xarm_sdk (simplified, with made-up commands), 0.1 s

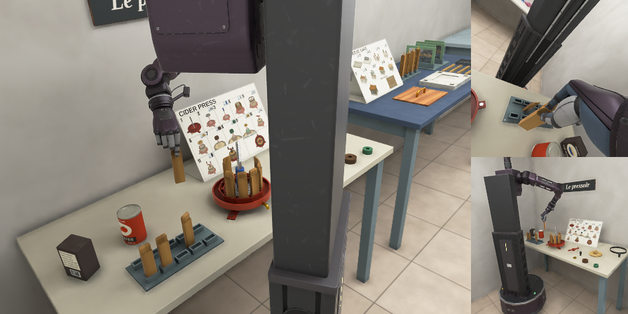R 288 -217 241, -2 4 -100, -60 80 4, 0, tips 13 32 105, 14 46 106, 5 37 58, -9 35 51, -18 33 47. Base. Camera -186 537 670, 33 -82 -47, -94 -34 -8
arm.set_servo_cartesian([287.5, -216.7, 241.3, 177.7, 0.5, -142.9])
arm.set_gripper_position(0)
arm.move_thumb(12.8, 32.0, 104.7)
arm.move_index(13.6, 46.3, 105.8)
arm.move_middle(5.1, 36.9, 58.1)
arm.move_ring(-8.5, 34.5, 51.1)
arm.move_little(-18.1, 33.3, 46.5)
base.move(0.0, 0.0, 0.0)

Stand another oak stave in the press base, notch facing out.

arm.set_servo_cartesian([282.4, -235.4, 241.0, 177.4, 0.1, -132.4])
arm.set_gripper_position(2)
arm.move_thumb(13.6, 38.6, 102.8)
arm.move_index(14.6, 39.8, 103.7)
arm.move_middle(5.1, 36.9, 58.0)
arm.move_ring(-8.6, 34.7, 50.8)
arm.move_little(-17.8, 33.3, 46.5)
base.move(0.0, 0.1, 0.0)
